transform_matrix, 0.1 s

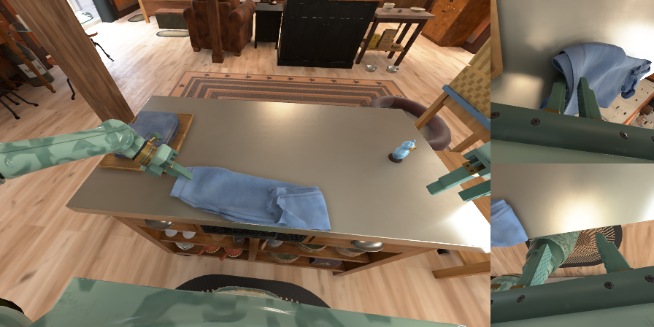R 353 -399 1085, 1 18 -98, 0 -98 -18, 66. L 428 225 936, -1 -66 -75, -1 -75 66, 17. Base. Head 6 52. Camera 130 8 1406, 62 6 -78, 10 -100 0
right matrix: 1.000 -0.003 0.010 0.353 -0.005 -0.984 0.177 -0.399 0.009 -0.177 -0.984 1.085; gripper: 0.066
left matrix: 1.000 -0.005 -0.008 0.428 -0.009 -0.753 -0.658 0.225 -0.002 0.658 -0.753 0.936; gripper: 0.017
base: 0.000 0.000 0.000
head: 0.099 0.900

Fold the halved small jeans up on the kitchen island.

left matrix: 1.000 -0.003 -0.010 0.428 -0.009 -0.770 -0.638 0.228 -0.006 0.638 -0.770 0.933; gripper: 0.009
